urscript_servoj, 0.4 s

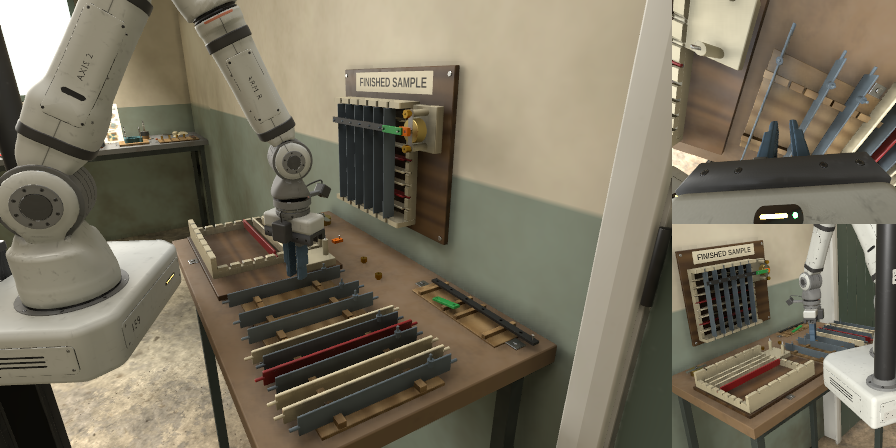R joints -17 24 133 1 24 -39, 421 113 58, -1 1 -100, 82 -57 -1, 15. Torso joints 518. Base. Camera 493 -622 423, 1 94 -34, 100 -2 -3
servoj([-0.2976, 0.4216, 2.3133, 0.0191, 0.4111, -0.6802])
rq_move(219)
set_torso([0.518])
set_base([0.000, 0.000, 0.0000])

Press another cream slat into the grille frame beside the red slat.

servoj([-0.0716, 0.4514, 2.2542, 0.0001, 0.4356, -0.5792])
set_base([0.000, 0.000, -0.0002])
